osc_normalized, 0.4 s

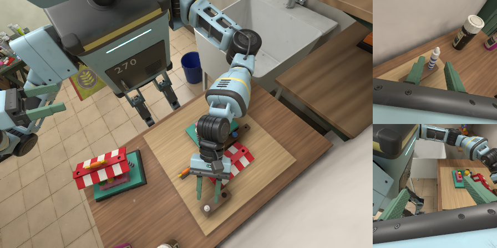R 267 -259 351, -5 92 -38, 96 14 22, 110. L 675 -57 124, 60 -54 -59, -66 -75 1, 40. Base. Camera 710 -67 682, -44 14 -89, 53 84 -13

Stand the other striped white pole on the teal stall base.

[0.000, 0.000, 0.000, 0.000, 0.000, 0.000, -1.00, 0.025, -0.014, -0.042, 0.004, -0.008, 0.001, 0.27, 0.000, 0.000, 0.000]
